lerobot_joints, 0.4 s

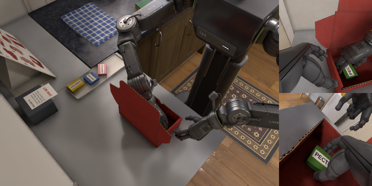R joints 71 21 -81 81 94 -58 -37, 519 41 21, 0 0 -100, 0 100 0, 55, tips 12 5 105, 20 73 105, 5 73 105, -8 34 55, -18 33 50. L joints 73 66 -83 123 59 -40 88, 497 135 102, -1 -67 -74, -99 -9 10, 58, tips 12 -4 105, 20 -75 105, 5 -74 105, -8 -34 55, -18 -33 50. Torso joints 748. Base. Camera 886 275 841, -42 -39 -82, -70 71 2
{"right_j1.pos": 71.4, "right_j2.pos": 20.8, "right_j3.pos": -80.5, "right_j4.pos": 81.1, "right_j5.pos": 93.7, "right_j6.pos": -58.4, "right_j7.pos": -37.2, "right_grip.pos": 68, "right_thumb_x.pos": 12.3, "right_thumb_y.pos": 5.3, "right_thumb_z.pos": 104.5, "right_index_x.pos": 19.9, "right_index_y.pos": 72.5, "right_index_z.pos": 105.3, "right_middle_x.pos": 5.5, "right_middle_y.pos": 73.0, "right_middle_z.pos": 105.2, "right_ring_x.pos": -8.3, "right_ring_y.pos": 33.6, "right_ring_z.pos": 55.1, "right_little_x.pos": -18.0, "right_little_y.pos": 33.1, "right_little_z.pos": 49.9, "left_j1.pos": 73.2, "left_j2.pos": 66.3, "left_j3.pos": -83.1, "left_j4.pos": 123.0, "left_j5.pos": 59.4, "left_j6.pos": -40.0, "left_j7.pos": 87.9, "left_grip.pos": 72, "left_thumb_x.pos": 12.4, "left_thumb_y.pos": -3.9, "left_thumb_z.pos": 104.5, "left_index_x.pos": 19.6, "left_index_y.pos": -74.6, "left_index_z.pos": 105.1, "left_middle_x.pos": 5.0, "left_middle_y.pos": -74.2, "left_middle_z.pos": 104.9, "left_ring_x.pos": -8.2, "left_ring_y.pos": -33.5, "left_ring_z.pos": 55.2, "left_little_x.pos": -18.1, "left_little_y.pos": -32.6, "left_little_z.pos": 49.9, "t1.pos": 748.3, "forward.pos": 0.0, "left.pos": 0.0, "turn_left.pos": 0.0}

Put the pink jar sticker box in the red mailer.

{"right_j1.pos": 76.4, "right_j2.pos": 22.0, "right_j3.pos": -77.6, "right_j4.pos": 85.0, "right_j5.pos": 95.5, "right_j6.pos": -63.3, "right_j7.pos": -32.3, "right_grip.pos": 68, "right_thumb_x.pos": 12.4, "right_thumb_y.pos": 5.4, "right_thumb_z.pos": 104.6, "right_index_x.pos": 19.8, "right_index_y.pos": 72.4, "right_index_z.pos": 105.3, "right_middle_x.pos": 5.5, "right_middle_y.pos": 72.9, "right_middle_z.pos": 105.2, "right_ring_x.pos": -8.3, "right_ring_y.pos": 33.6, "right_ring_z.pos": 55.2, "right_little_x.pos": -17.8, "right_little_y.pos": 33.1, "right_little_z.pos": 50.0, "left_j1.pos": 73.1, "left_j2.pos": 66.4, "left_j3.pos": -83.1, "left_j4.pos": 123.0, "left_j5.pos": 59.3, "left_j6.pos": -40.0, "left_j7.pos": 88.0, "left_grip.pos": 72, "left_thumb_x.pos": 12.5, "left_thumb_y.pos": -3.8, "left_thumb_z.pos": 104.5, "left_index_x.pos": 19.6, "left_index_y.pos": -74.4, "left_index_z.pos": 105.1, "left_middle_x.pos": 4.9, "left_middle_y.pos": -74.4, "left_middle_z.pos": 104.9, "left_ring_x.pos": -8.2, "left_ring_y.pos": -33.5, "left_ring_z.pos": 55.3, "left_little_x.pos": -17.9, "left_little_y.pos": -32.7, "left_little_z.pos": 50.0, "t1.pos": 748.3, "forward.pos": 0.0, "left.pos": 0.0, "turn_left.pos": 0.0}
